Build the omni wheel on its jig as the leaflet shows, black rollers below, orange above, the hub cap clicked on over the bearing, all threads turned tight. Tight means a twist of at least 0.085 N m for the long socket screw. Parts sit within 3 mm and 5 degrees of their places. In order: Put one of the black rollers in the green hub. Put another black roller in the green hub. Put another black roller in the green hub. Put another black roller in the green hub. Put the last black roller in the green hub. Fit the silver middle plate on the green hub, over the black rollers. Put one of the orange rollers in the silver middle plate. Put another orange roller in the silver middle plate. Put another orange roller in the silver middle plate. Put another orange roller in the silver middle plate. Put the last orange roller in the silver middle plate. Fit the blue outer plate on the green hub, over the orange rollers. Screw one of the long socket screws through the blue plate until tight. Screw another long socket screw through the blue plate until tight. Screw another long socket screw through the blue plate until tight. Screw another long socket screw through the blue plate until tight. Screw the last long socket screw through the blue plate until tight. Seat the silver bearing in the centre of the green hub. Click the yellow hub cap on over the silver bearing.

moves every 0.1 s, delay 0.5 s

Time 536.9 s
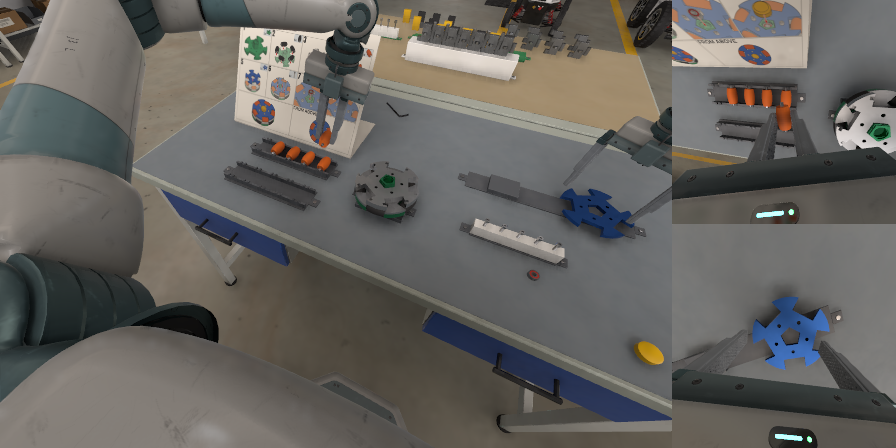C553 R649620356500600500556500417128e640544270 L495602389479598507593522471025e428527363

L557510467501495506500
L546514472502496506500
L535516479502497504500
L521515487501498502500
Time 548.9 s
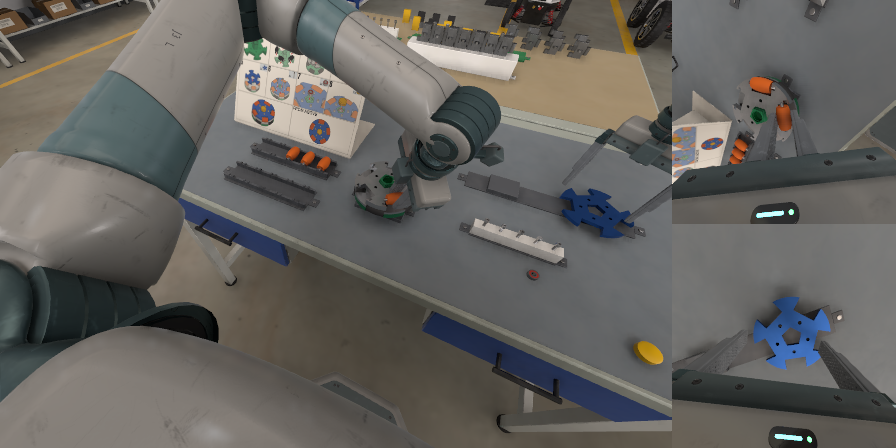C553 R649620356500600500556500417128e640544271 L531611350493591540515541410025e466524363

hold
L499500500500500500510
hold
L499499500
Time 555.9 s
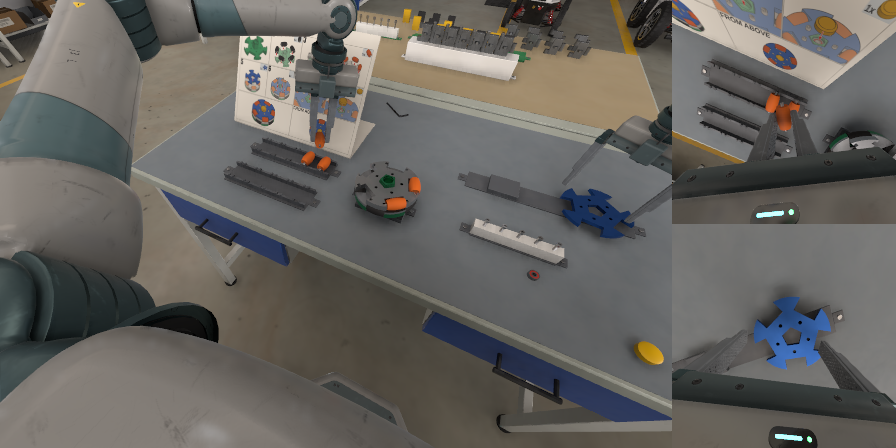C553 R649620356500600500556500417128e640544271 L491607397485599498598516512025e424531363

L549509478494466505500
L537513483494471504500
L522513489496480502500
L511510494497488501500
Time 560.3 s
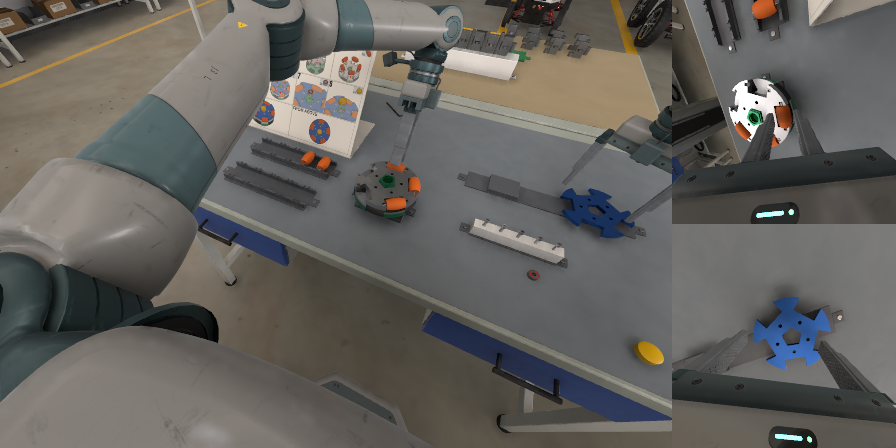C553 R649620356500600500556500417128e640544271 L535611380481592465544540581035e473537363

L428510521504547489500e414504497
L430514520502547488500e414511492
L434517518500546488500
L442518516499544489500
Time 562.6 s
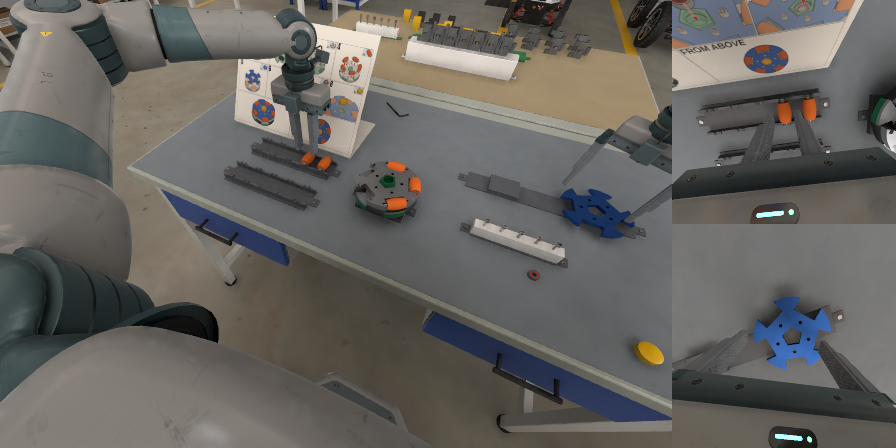C553 R649620356500600500556500417128e640544271 L479619401500600500589500455035e405540358

L499506498
L499507499
L500510499
L500513499
L500513499
L500510499
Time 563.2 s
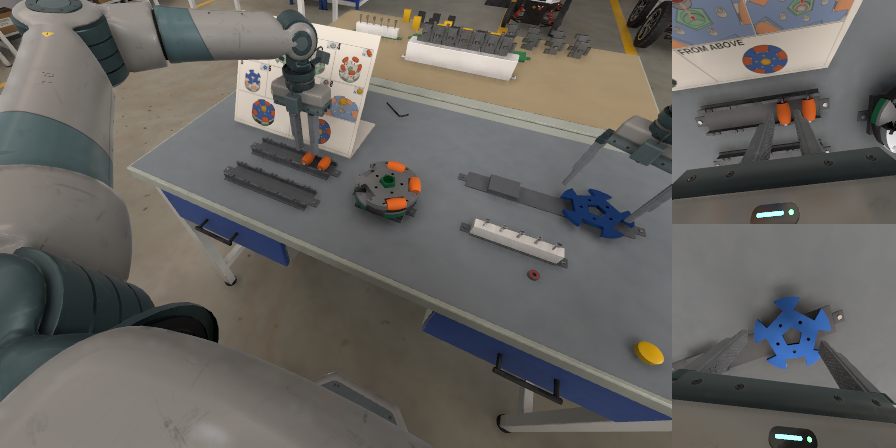C553 R649620356500600500556500417128e640544271 L480619401500600500589500455035e406540359

L500505499
L500501499500500500465
hold
hold
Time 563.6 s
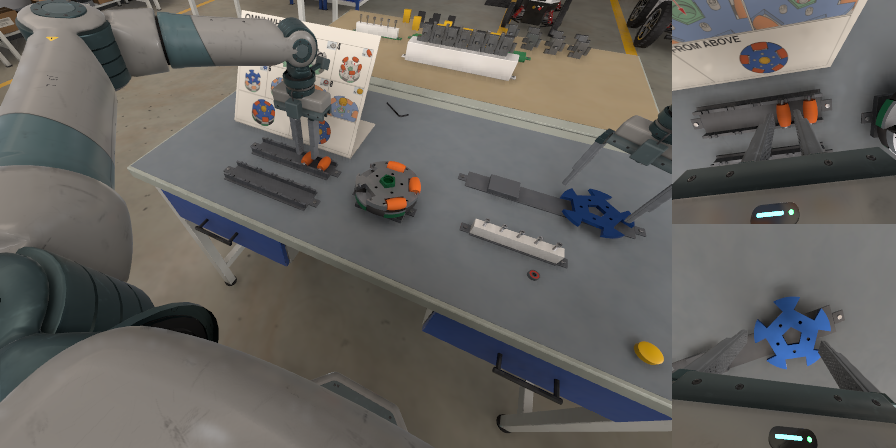C553 R649620356500600500556500417128e640544271 L480623400500600500589500455035e406542359

L500499498
Le505497502
L500497498
L500493499500499500500
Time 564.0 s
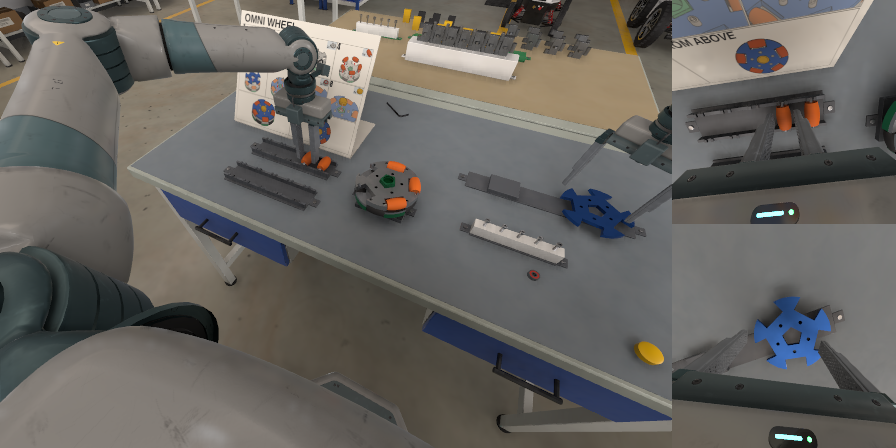C553 R649620356500600500556500417128e640544271 L479626401500600500589500455026e406543359

L501487499500498499500
L502481497499495498500
L507474490498490496500
L514469481497484494500
L524466470497479491500
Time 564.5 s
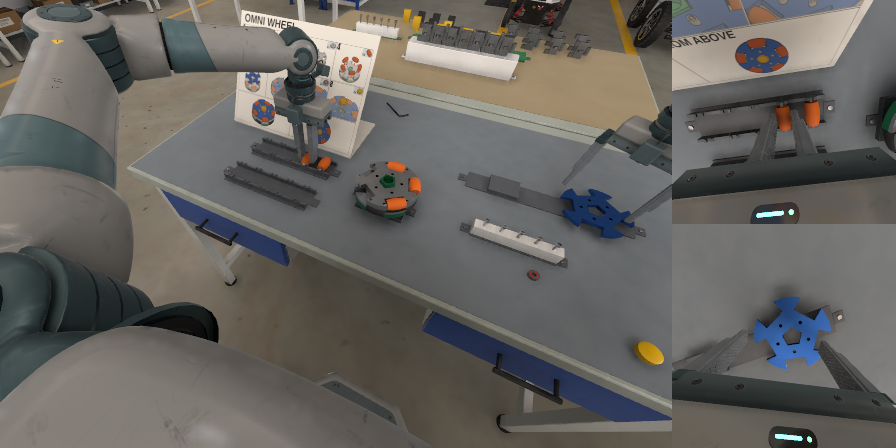C553 R649620356500600500556500417128e640544271 L479626400500600500589500455025e406542359

L533466460497476489500
L539470452498474488500e495489496
L542474448498473488500
L544480445499473488500
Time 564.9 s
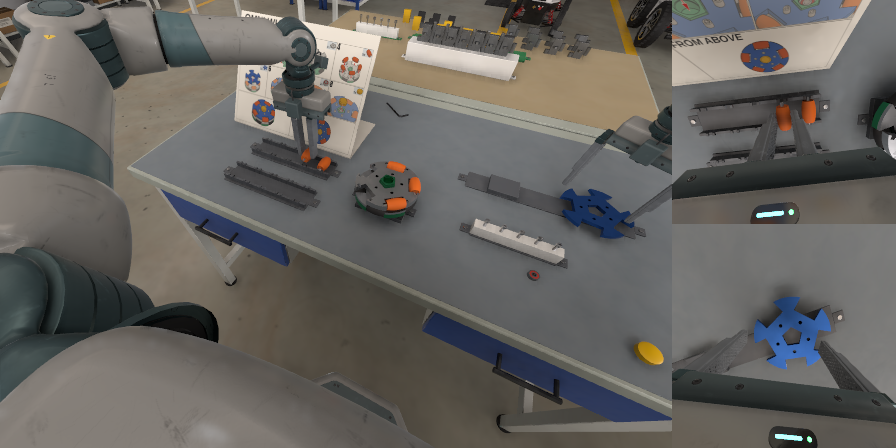C553 R649620356500600500556500417128e640544271 L480621400502600499592498460025e405541358

L545485444499473487500
L544492446501473487500
L541498450502473487500e514496506
L533506459502476489500
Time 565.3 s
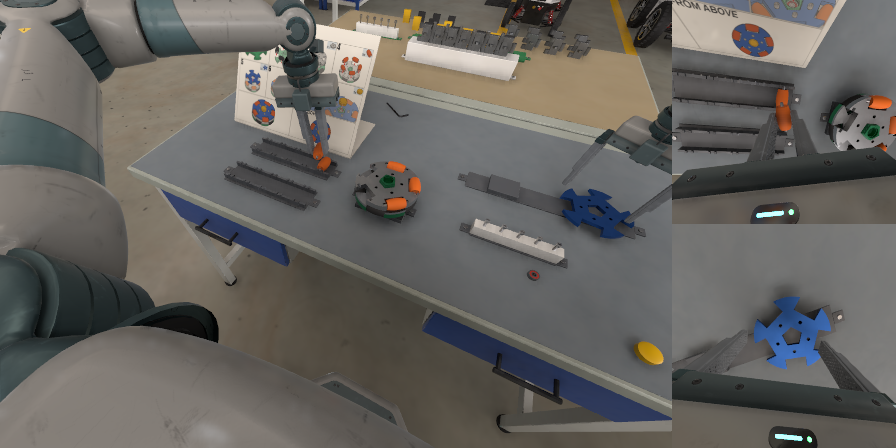C553 R649620356500600500556500417128e640544271 L490610388514599499598486486025e402537356

L525511469502479490500
L515512480501486493500
L508509489501491495500
L503505495
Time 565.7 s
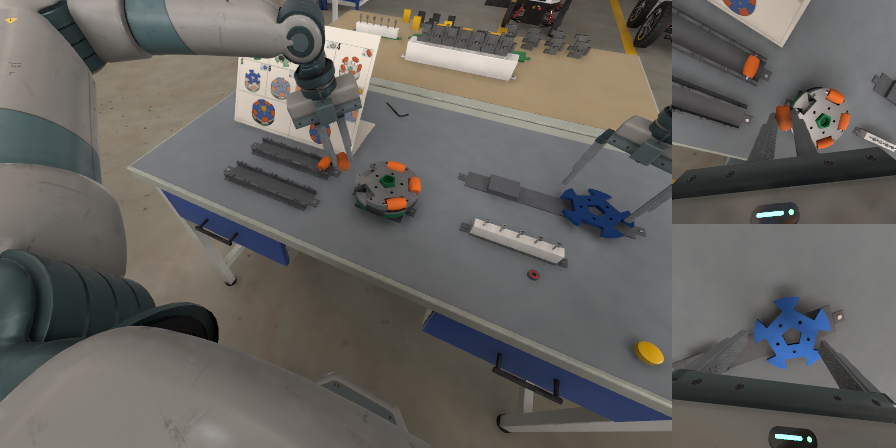C553 R649619356500600500556500417128e640544271 L505604370527596506595472518025e402534356

hold
hold
L499499499
hold
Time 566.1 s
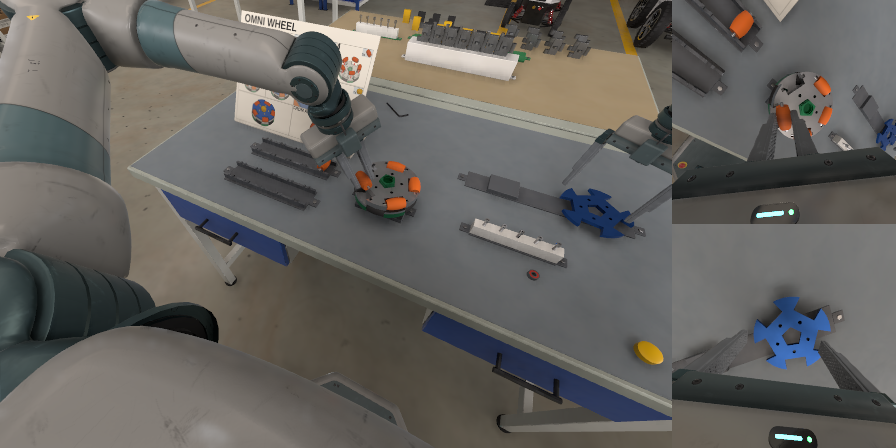C553 R649620356500600500556500417128e640544271 L514607359535592517583461540025e407535359

hold
hold
hold
hold
hold
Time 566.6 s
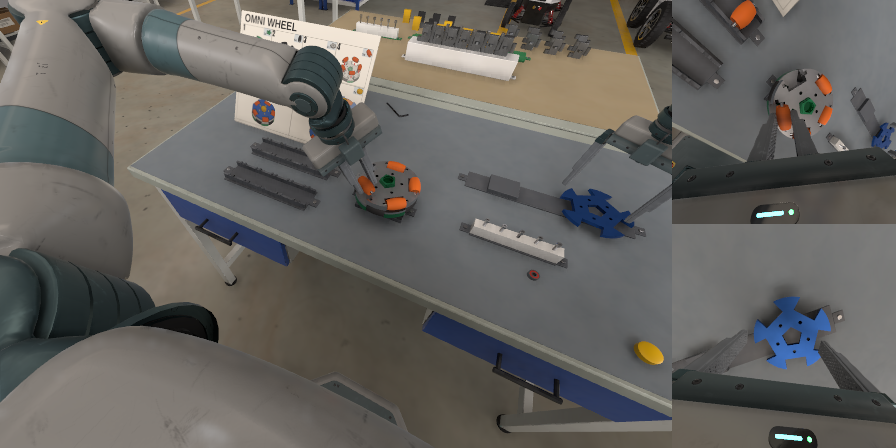C553 R649620356500600500556500417128e640544271 L515609358536591519581459542025e408536359

L499500499
L499501499
L499503499
L499504499
L499506499
L500508499
L500509499
L500510499
L500508499
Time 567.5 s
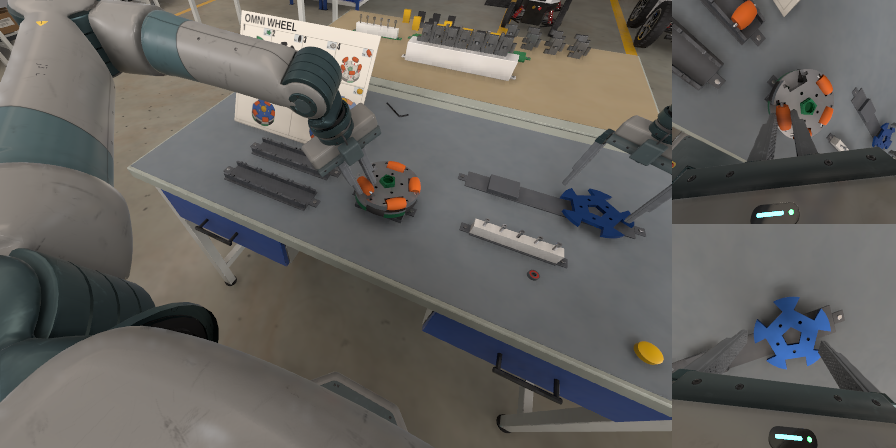C553 R649620356500600500556500417128e640544271 L515609358536591519581459542025e408537359

L500506499
hold
hold
hold
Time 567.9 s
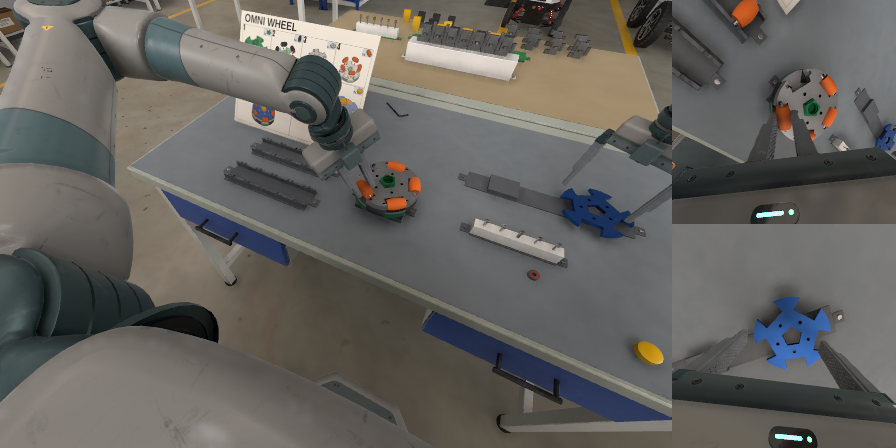C553 R649620356500600500556500417128e640544271 L515612358536591519581459542025e408538359

L500499499500500500510
hold
hold
hold
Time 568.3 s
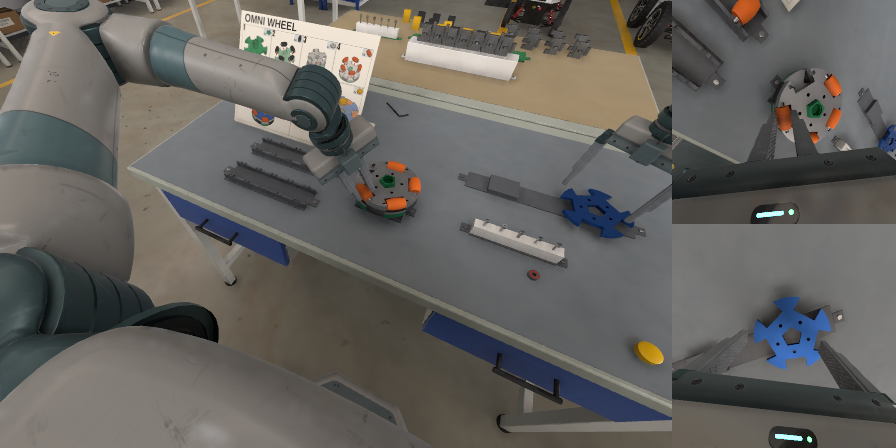C553 R649620356500600500556500417128e640544271 L515615358536591519581459542025e408540360

hold
L499497499
L497495498
L495489497500501501500
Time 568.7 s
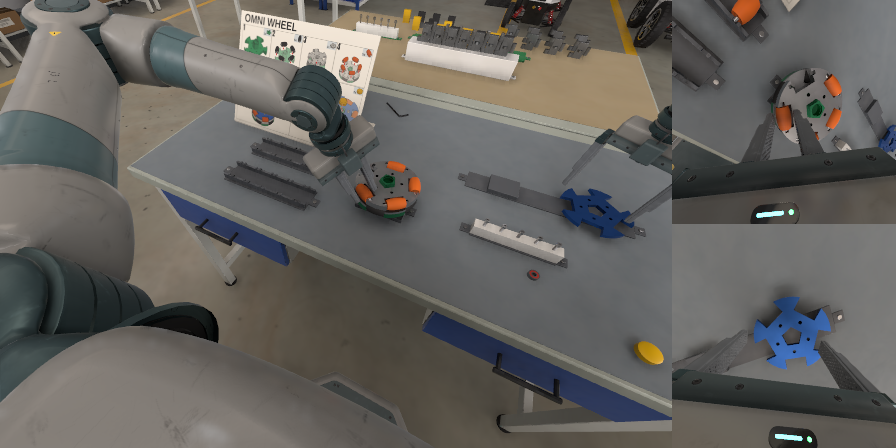C553 R649620356500600500556500417128e640544271 L515615358536591519581459542035e408540360

L493485498500503501500
L488481505499509504500
L482482514498515507500e487487493
L475487529497522510500e489488493
L471493540496527512500
L468501551497531513500
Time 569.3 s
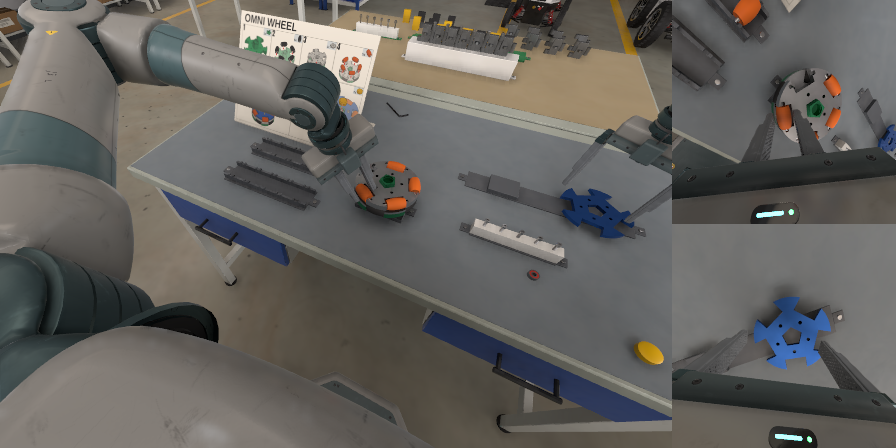C553 R649620356500600500556500417128e640544271 L514613357536591519581460542035e407539359

L467507556498533514500
L468514557500534515500
L470518554502534516500
L476521545504533515500e529503512
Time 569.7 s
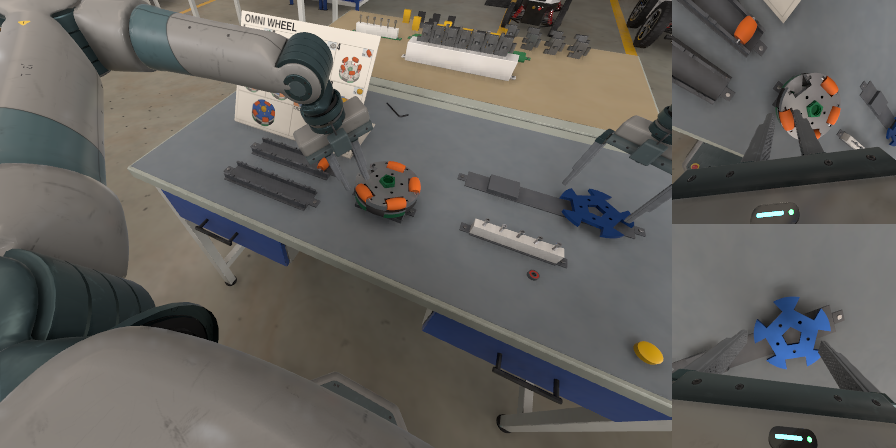C553 R649620356500600500556500417128e640544271 L509608362532594512589466530035e403535357

L481521535505529513500e528502511
L488518522505522510500
L493512512504514507500
L497507505
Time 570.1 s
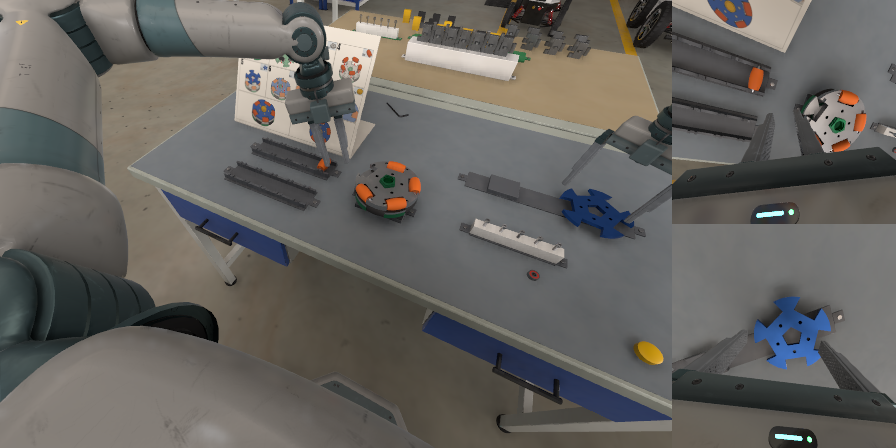C553 R649620356500600500556500417128e640544271 L498610380519598499598481495035e404536357

hold
L500500500501501500500
hold
L500499499
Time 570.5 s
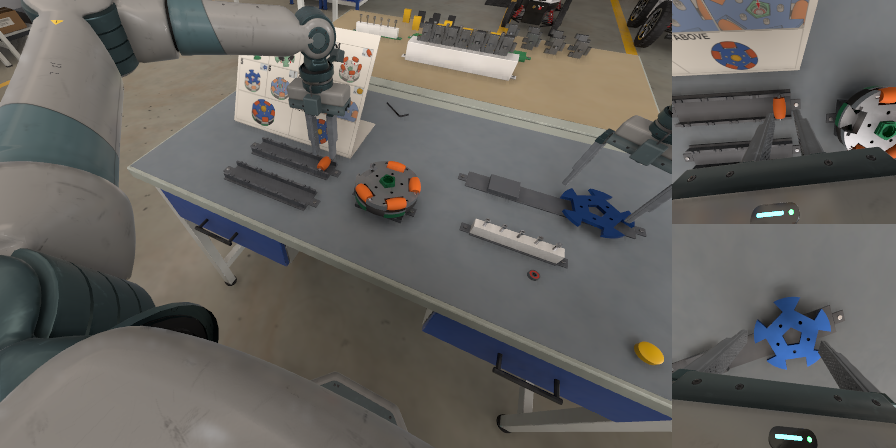C553 R649620356500600500556500417128e640544271 L491617393503600498592496461035e411537360

hold
L500500499
L500502499
L500504499
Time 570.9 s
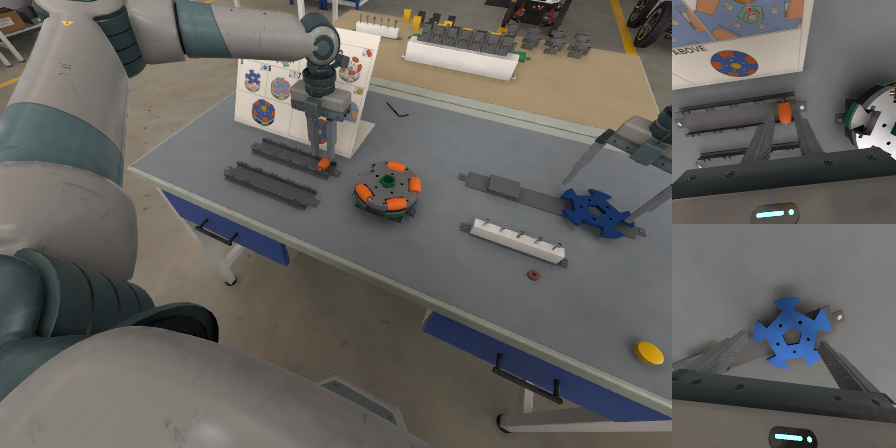C553 R649620356500600500556500417128e640544271 L490619395500600500590500455035e413537361

L500506499
L500508499
L500512499
L500514499
L500512499
L500508499
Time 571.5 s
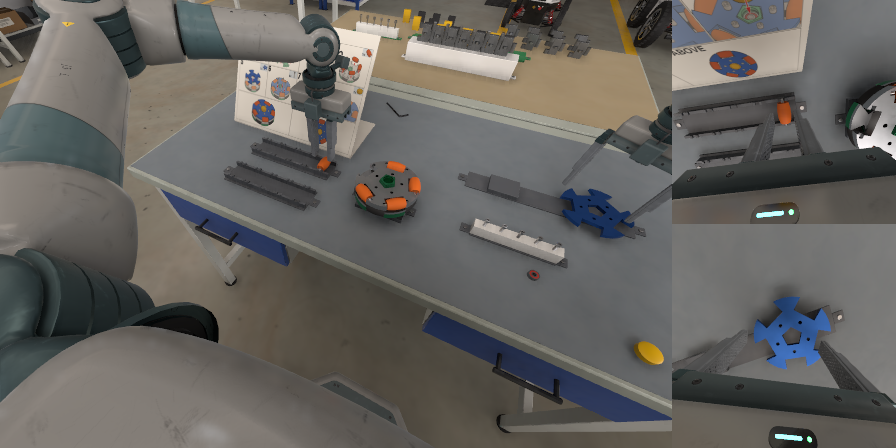C553 R649620356500600500556500417128e640544271 L490619395500600500589500455035e413538361

hold
hold
hold
L500499499500500500465
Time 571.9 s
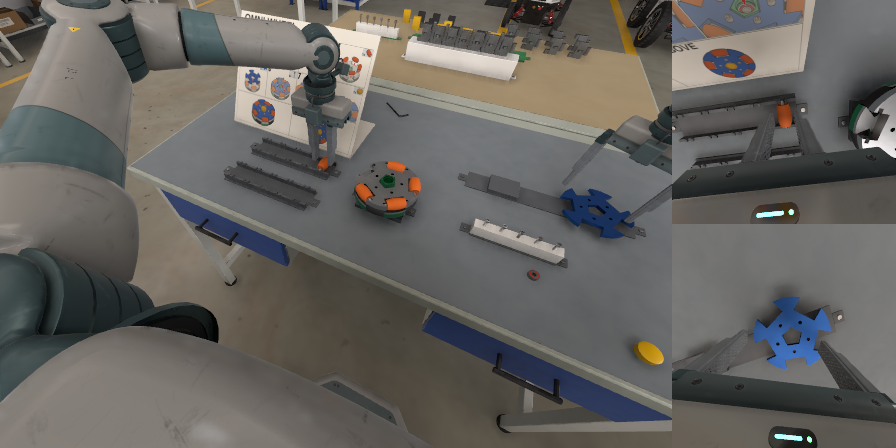C553 R649620356500600500556500417128e640544271 L490623395500600500589500455035e413540361

hold
hold
hold
L500498499
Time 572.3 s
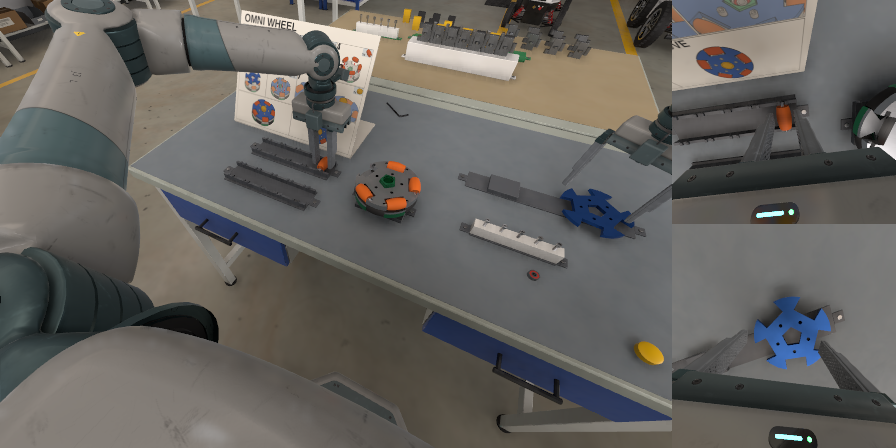C553 R649620356500600500556500417128e640544271 L491626395500600500589500455035e414541362

L500496499
L500491499
L501484498499501499500
L504476495498503496500
L512467490496506493500
L522461483494509489500e498489498
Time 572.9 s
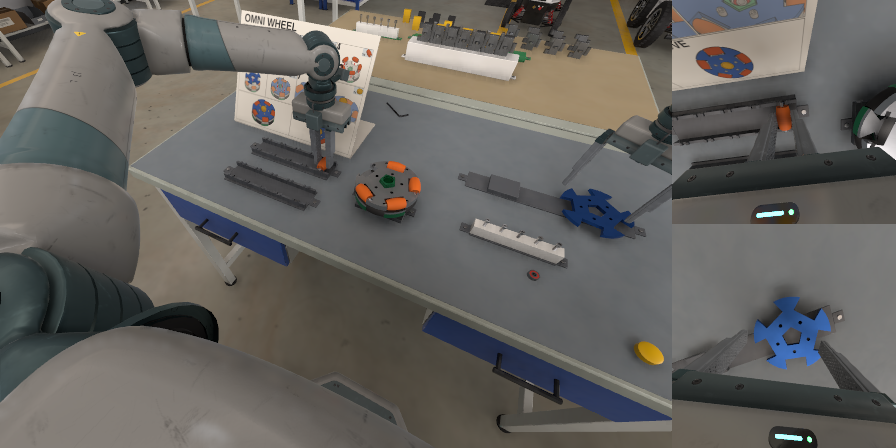C553 R649620356500600500556500417128e640544271 L491626395500600500589500455025e414541362

L535459474492511487500
L545463467491512486500
L550472464490513486500
L548484465489513486500
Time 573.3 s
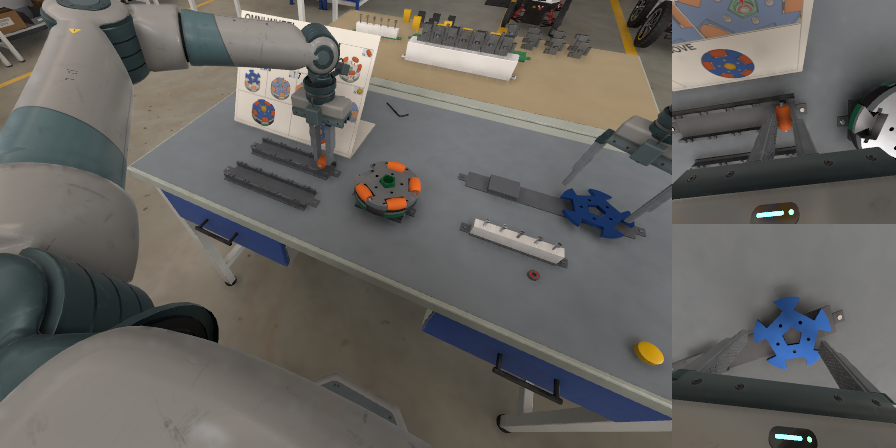C553 R649620356500600500556500417128e640544271 L491622395501600499589499454025e413539361

L540497470489512487500e518513507
L529507478491510489500
L517510487494507492500
L508508493496504496500
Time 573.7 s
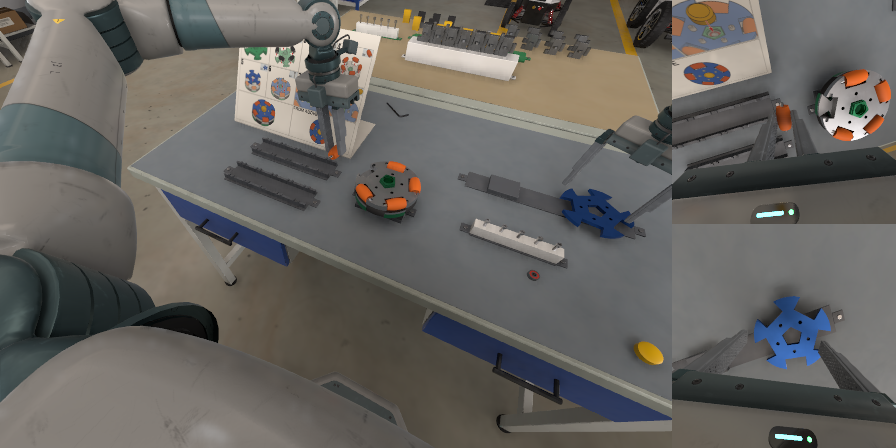C553 R649620356500600500556500417128e640544271 L501609388514599491582483445025e413536361

L503504497
hold
hold
L499499499
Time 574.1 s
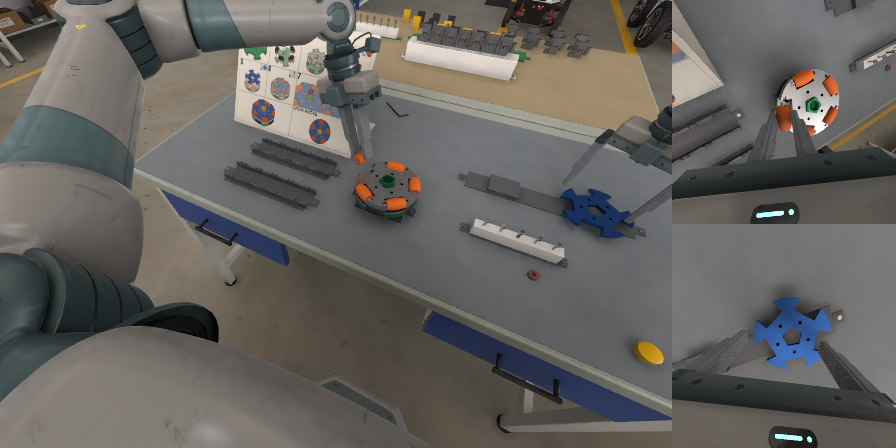C553 R649620356500600500556500417128e640544271 L515606377526593476569464437025e418539363

hold
hold
hold
L500500499
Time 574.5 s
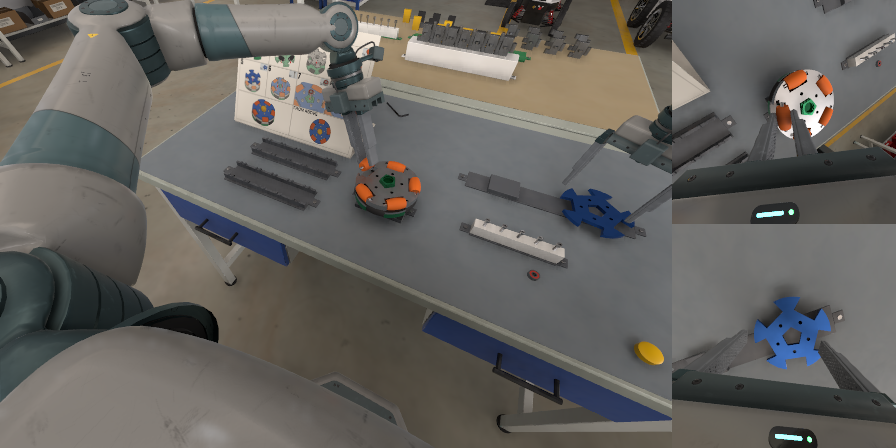C553 R649620356500600500556500417128e640544271 L518609376529591472566460436025e419542363

L500501499500500499500
L500502499
L499503499
L499505499
L500508499
L500510499
L500511499
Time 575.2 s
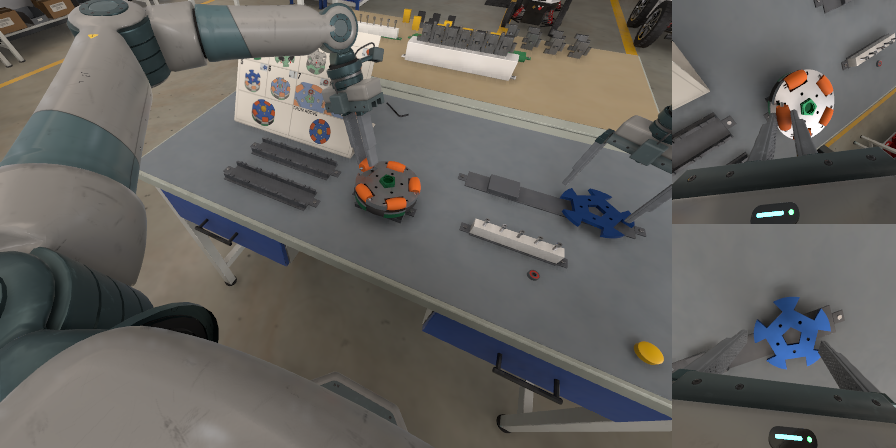C553 R649620356500600500556500417128e640544271 L518609376529591472566459436025e419542363

L500509499
L500506499
hold
hold
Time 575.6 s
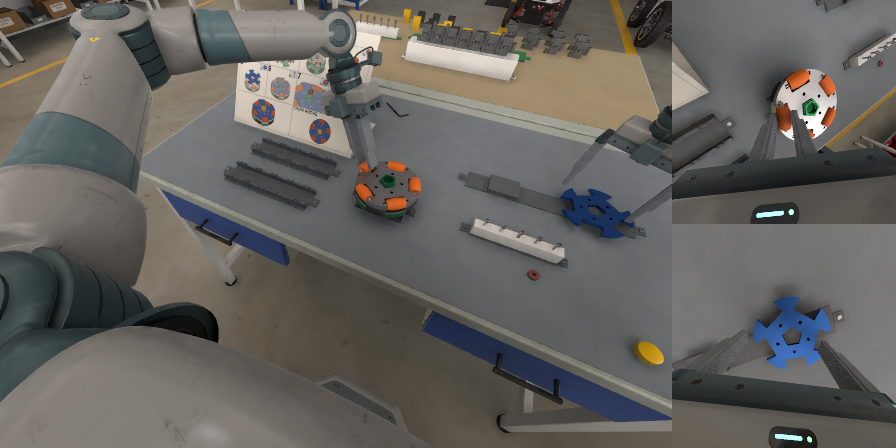C553 R649620356500600500556500417128e640544271 L518611376529591471565459436025e419543363

hold
R501501499 L499499499500500500510
R503504499
R503506499
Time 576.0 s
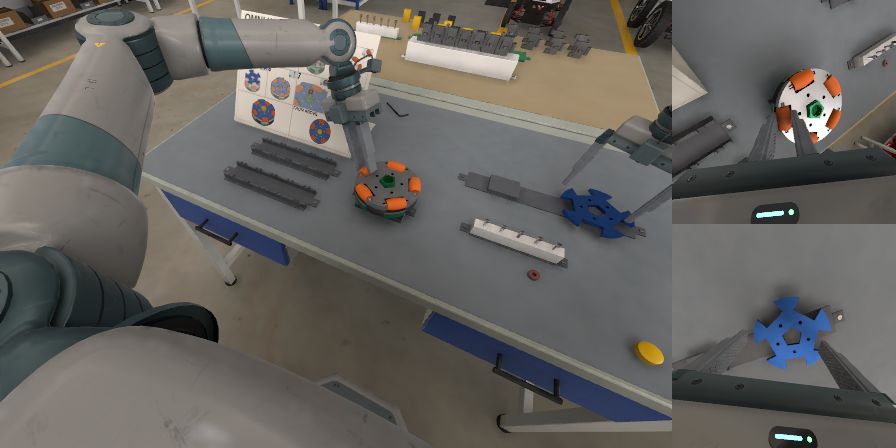C553 R649620356500600500556500417128e640544271 L518614376529591471565459436025e419545364

R501507499
R500509499 L499497499
R499511499 L498494500
R500511499 L496488502501500500500
R500509499 L493483504501500501500
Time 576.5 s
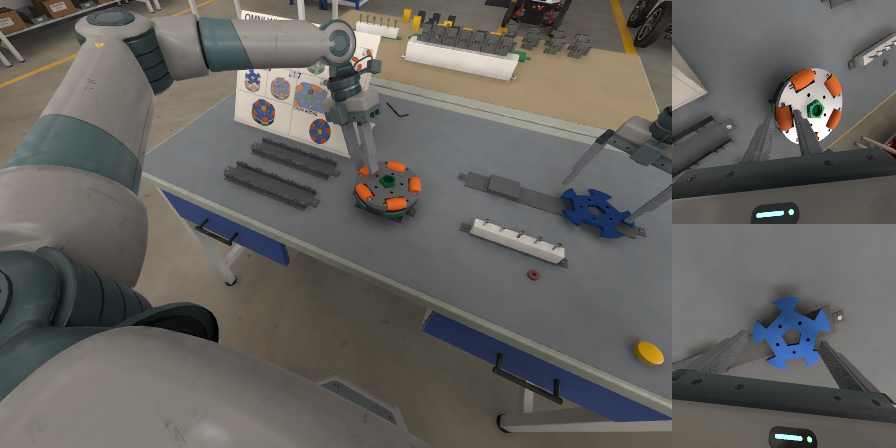C553 R649620356500600500556500417128e640544271 L518615376529591472565459436035e419545364

L485478506502500502500
R499501498500500500460 L475475507504500504500
R499499498500500500460 L461473507506500506500e478481491
R499498498500500500460 L448472508507500507500e469480487
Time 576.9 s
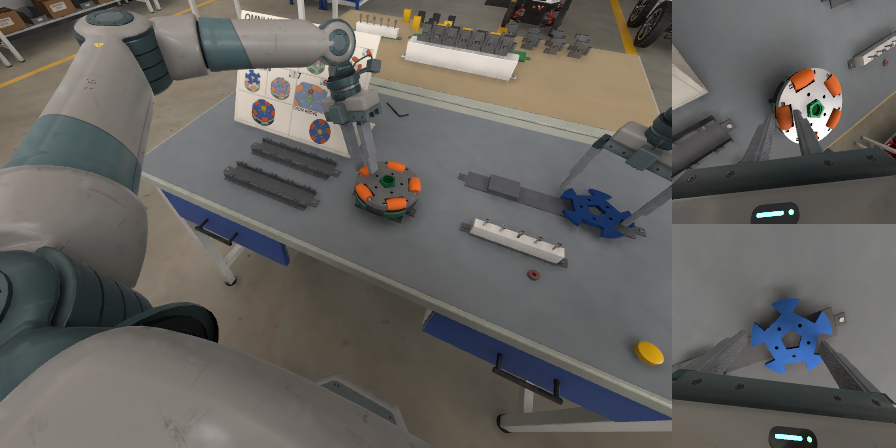C553 R649623356500600500556500417128e640546271 L517614376529591471565459436035e418545363

R500498499500500500490 L437474507507500508500e464482484
R500498499500500500490 L431476507507500508500e460486481
R499498499501500500490 L429479506507500508500
R499498499 L428480506507500508500
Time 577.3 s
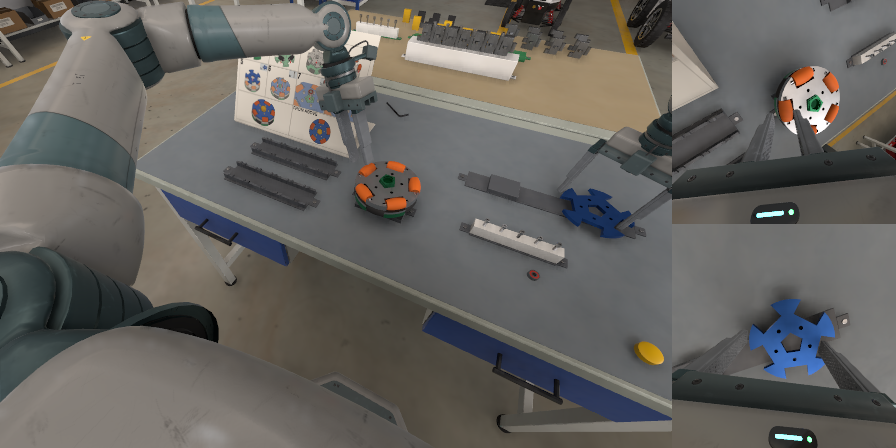C553 R649626356500600500556500417128e639547272 L513608378528592474566462435035e416542362

L427482505507500508500
R500498499500500500500 L427483505507500509500
R500496499 L430485504507501509500
R500493499 L434486504507501509500e468500476
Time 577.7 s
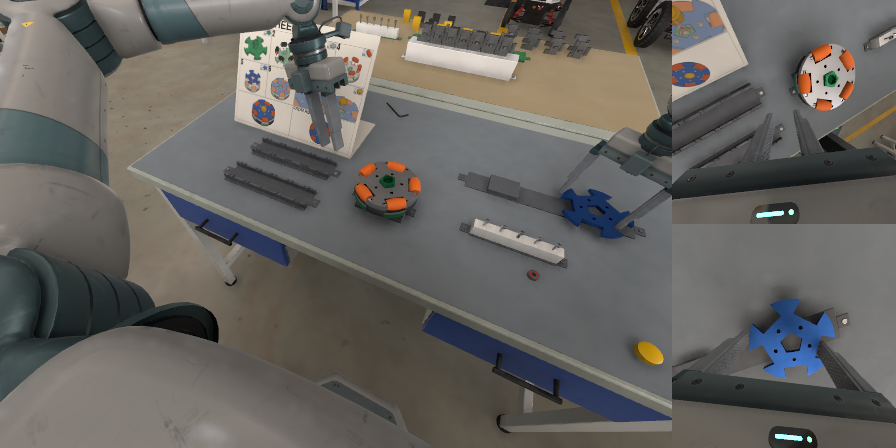C553 R650626356500600500556500417121e640548272 L494599381520596482569473433035e403536357

R499487499 L444488503507500508500
R497482499500501500500 L454490502506500507500
R488477500500502500500 L469494501504500505500
R477475502500504500500 L481496501
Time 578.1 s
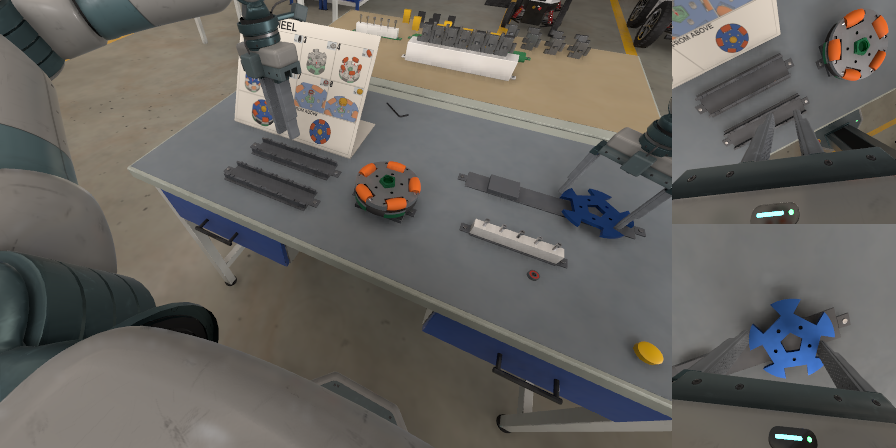C553 R650626356500600500556501417121e640548271 L469593383512599490571485431035e387535348

R461476504500505500500 L491498500
R448478506500507500500
R438482507500507500500
R434485507500508500500
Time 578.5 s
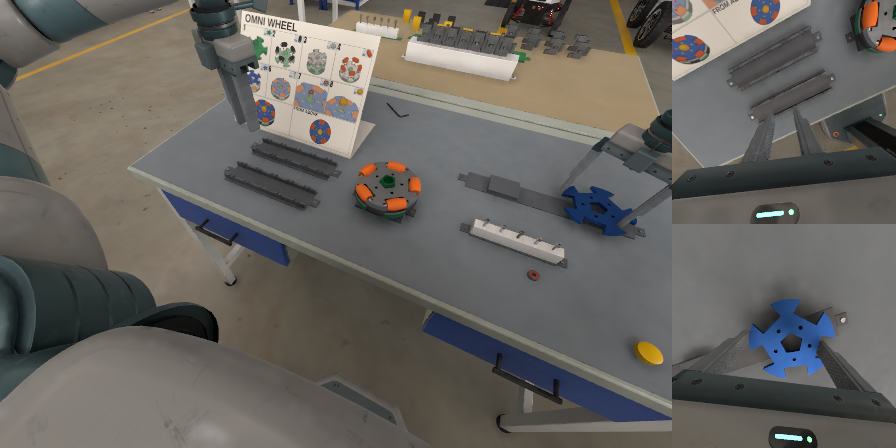C553 R649623356500600500556500417121e640546271 L449589385503600498572497430035e377536340

R432487508500507500500e481489521
R431489508500507501500e479490522
R431490508500507501500e476492525
R431491507500508501500e474493526
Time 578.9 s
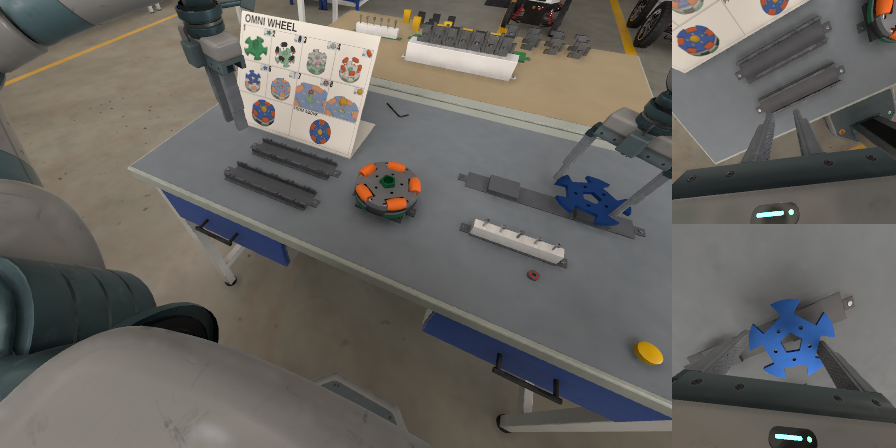C553 R638616358500600500551500414121e639541272 L444588385501600500572500430035e374536338

R431492507500508501500e472493526 L501498498
R431492507500507500500
R432492508500507500500
R431493508500507500500
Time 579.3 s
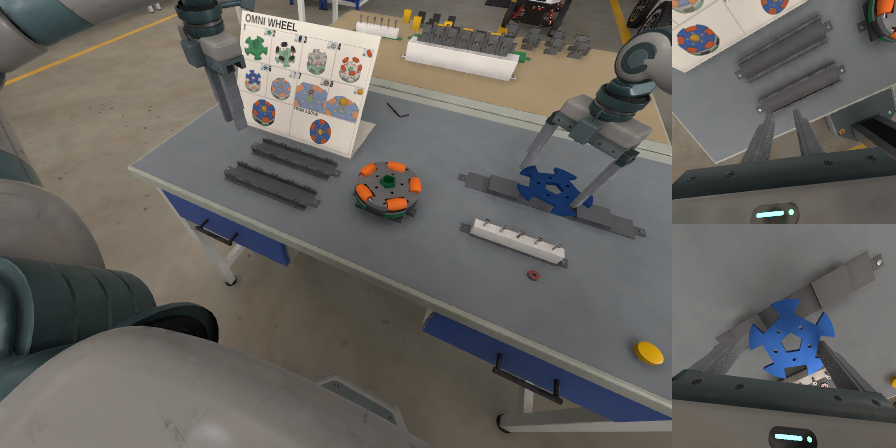C553 R615611361501600500544500410121e634537278 L444588385500600500572500430035e375536338

R431494508500508501500
R431495508500508501500
R434495508501508501500
R437496507501507500500
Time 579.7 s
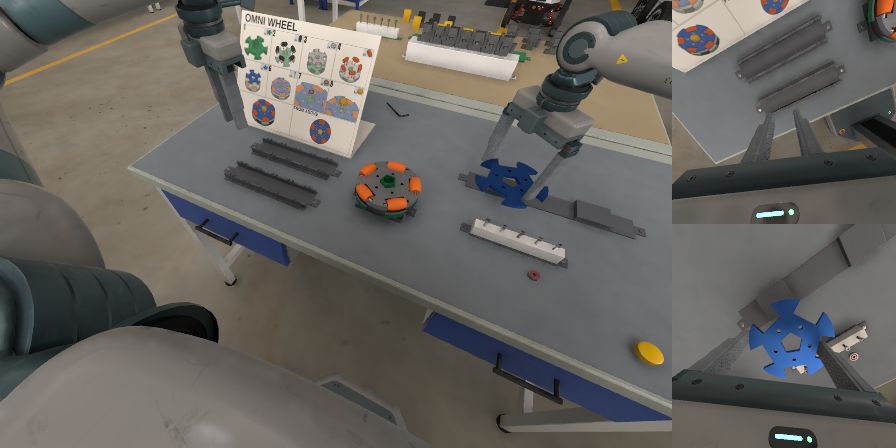C553 R592609364500600500535500406121e625534286 L444588385500600500572500430035e375536338

R445497506501506500500
R455498504500505500500
R470499502
R482500501
